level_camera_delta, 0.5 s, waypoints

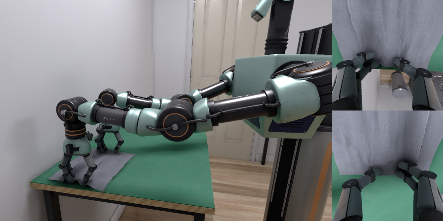R -240 369 735, -2 100 0, -98 -2 20, 36, tips 0 -24 144, 12 32 146, -12 26 146. L -281 369 532, -2 100 1, 98 2 -20, 36, tips 0 22 144, 12 -35 146, -12 -27 146. Base. Camera 386, 0 24 97, 100 -2 0

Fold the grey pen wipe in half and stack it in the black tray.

R501505500500500499464t500521495i500481496m500482495 L501505500500500499484t500504501i500510500m500502500 B500500500
